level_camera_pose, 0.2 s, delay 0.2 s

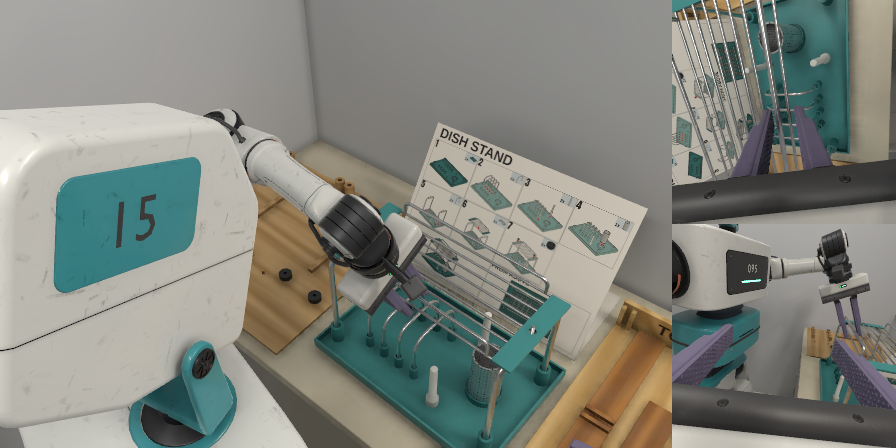R 183 665 280, -82 7 57, 57 2 82, 128. L 65 747 634, 31 90 31, -63 44 -64, 27. Base. Camera 990, -4 68 73, 100 7 0
R546666320418507557557502582128 L516687408531590531437544436027 B500500500

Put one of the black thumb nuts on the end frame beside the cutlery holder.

L516686408532589532437545436027
